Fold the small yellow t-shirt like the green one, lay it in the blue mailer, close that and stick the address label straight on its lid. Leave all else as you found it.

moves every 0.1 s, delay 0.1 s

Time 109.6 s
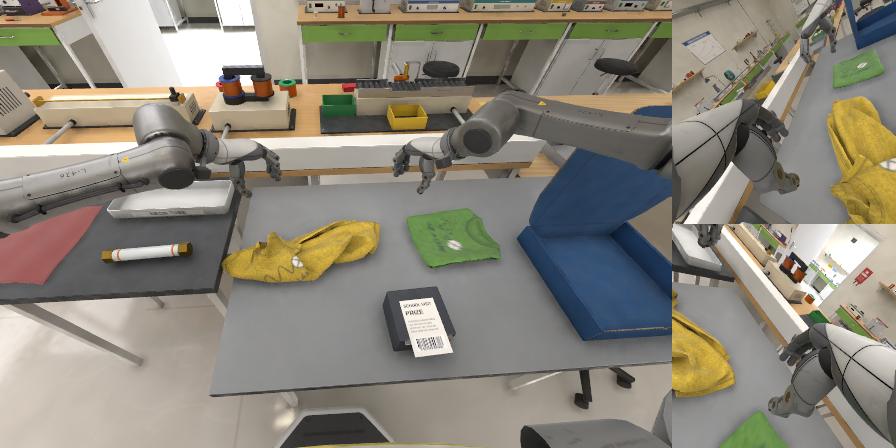C549 R548610385495600507446491584061t512512634i525589635m507590635r489591631e632549307 L455605376513598511428517433061t512488634i525410635m506411635r489410631e366563295 E497549

B512473500
B505488500
hold
hold
hold
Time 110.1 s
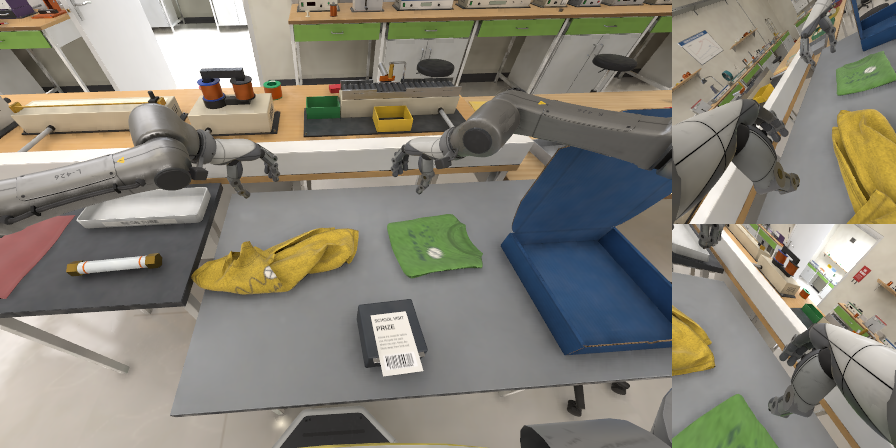C549 R546610385494600507445491583061t512512634i525589635m507590635r489591631e629548306 L453605375512599511428517433061t512488634i525410635m506411635r489410631e362563293 E497549

hold
hold
hold
hold
hold
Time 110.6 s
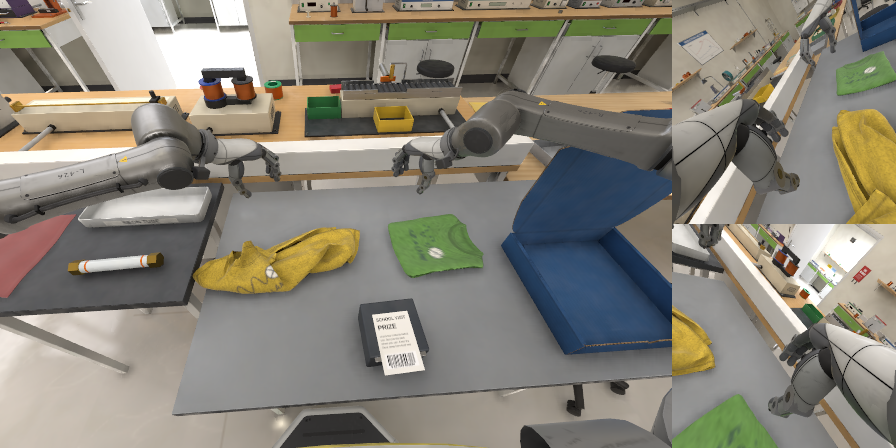C549 R547611385494600507445491583061t512512634i525589635m507590635r489591631e630548306 L454605375512599511428517433061t512488634i525410635m506411635r489410631e363563293 E497549

hold
R495501498500502500500t500502500i500498500m500498500r500498500
R490503496499504500500t501506500i500495500m500495500r500495500
R484505494498506499500t501509500i500491500m500491500r500492500
R480506493498509498500t502511500i500490500m500490500r500490500
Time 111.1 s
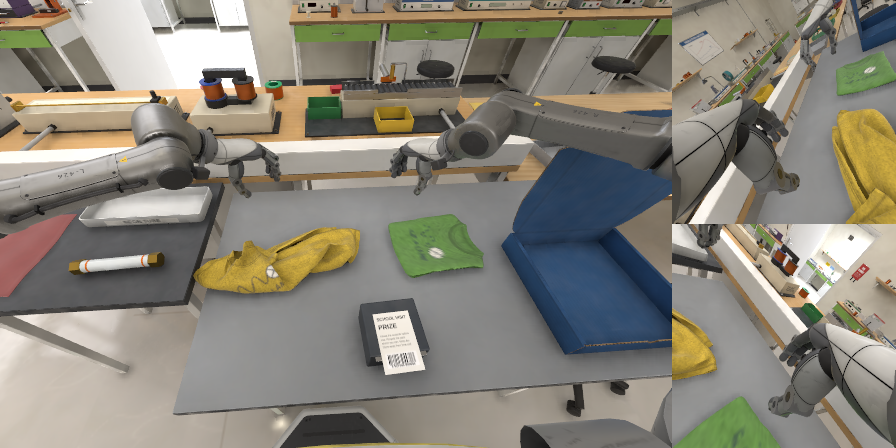C549 R544611384495600507448491585058t513514634i525587635m507588635r489589631e629549308 L454605375512599511428517433061t512488634i525410635m506411635r489410631e363563294 E497549

R477508492498510498500t500503500i500498500m500499500r500494500
R476510492498511498500t501516497i500492499m500496499r500494500
R476512493498511499500t500499500i500498500m500497500r500499500
R478513493498511499500t500502500i500496500m500495500r500497500
R480514493498511498500t500502500i500498500m500499500
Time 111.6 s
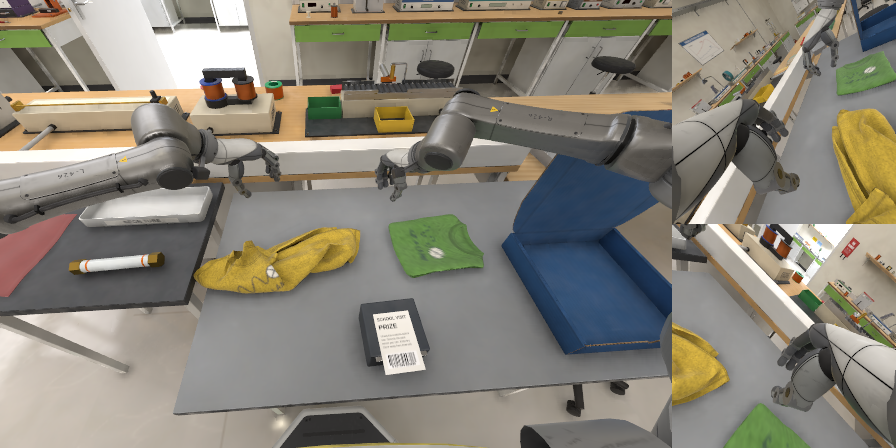C549 R533617381498600503465497594032t515529633i525576635m507579635r489578631e620551317 L454605375512599511428517433061t512488634i525410635m506411635r489410631e364563294 E497549

R481514493498510498500t502521495i499489497m500496498
R482516493499508499500t500500501i501500500m500499500
R483518494500506500500i500503501
R484520494500505500500
R485521494500505499500
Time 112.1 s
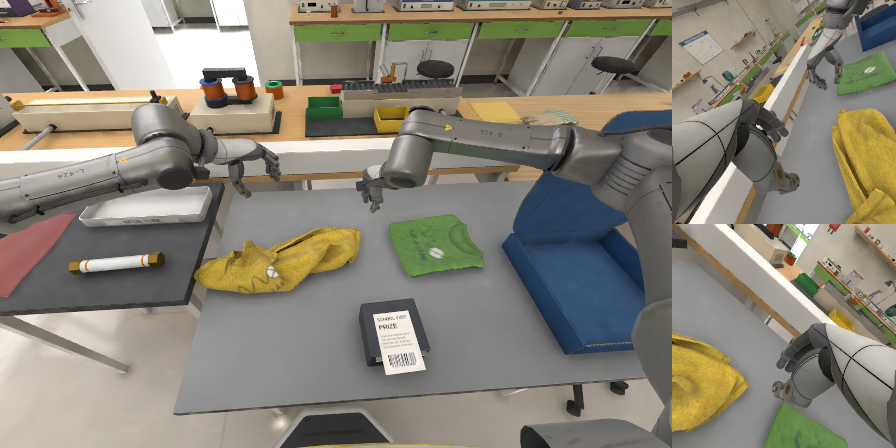C549 R522626378500600500481500598028t515531634i525574635m507576635r489576631e609558324 L454605375512599511428517433061t512488634i525410635m506411635r489410631e364563294 E497549

R486522494500505500500t500498500
R486523494500505500500
R488522495501505500500
R491520496501504500500
R494516497500503500500
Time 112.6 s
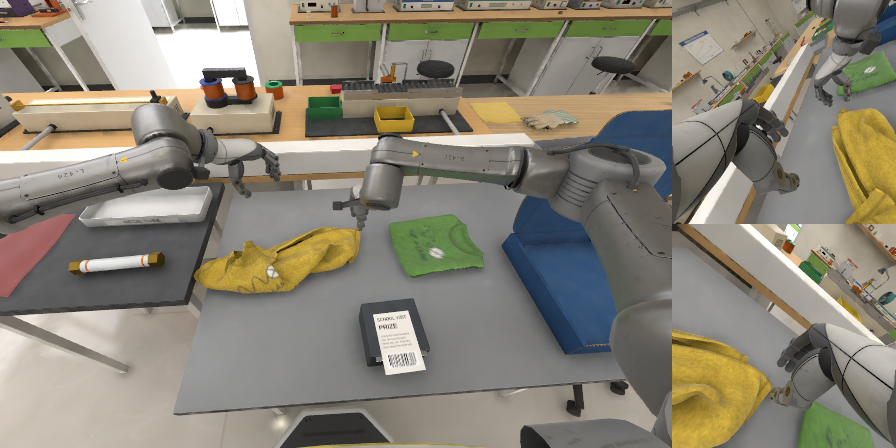C549 R514639375500600500491500600034t514526634i524576635m507576635r489576631e600567328 L454605375512599511428517433061t512488634i525410635m506411635r489410631e364563294 E497549

R496511497500502500500
R499506498
hold
hold
hold
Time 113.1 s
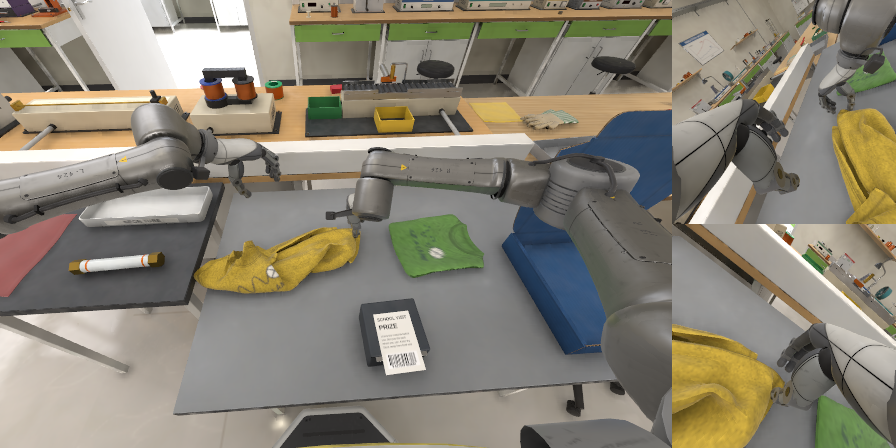C549 R512644374500600500494500600034t514526634i524576635m507576635r489576631e597571328 L454605375513599511428517433061t512488634i525410635m506411635r489410631e364563294 E497549

hold
hold
R501499499
hold
R501499499
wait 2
R501504500
R502510500500501500500
R502513499
R502511499
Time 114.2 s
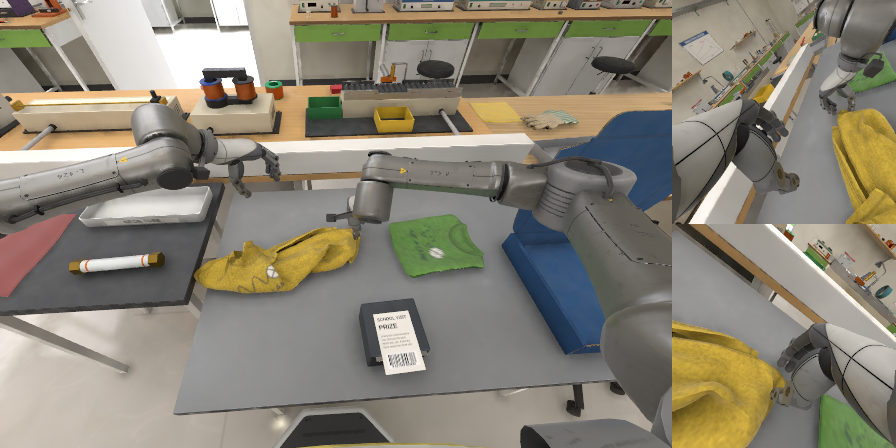C549 R513647375500600500495500600034t514526634i524576635m507576635r489576631e597572328 L454605375513599511428517433061t512488634i525410635m506411635r489410631e364563294 E497549

R501506499
hold
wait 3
R501500499
hold
R501500499
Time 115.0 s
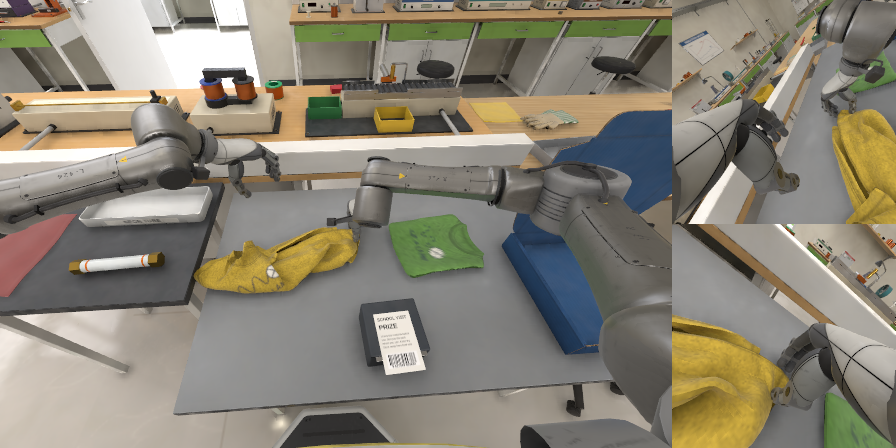C549 R513650375500600500495500600034t514526634i524576635m507576635r489576631e596574328 L454605375513599511428517433061t512488634i525410635m506411635r489410631e364563294 E497549

Rt500500499
R501501499
hold
R500500499
hold
Rt500500501
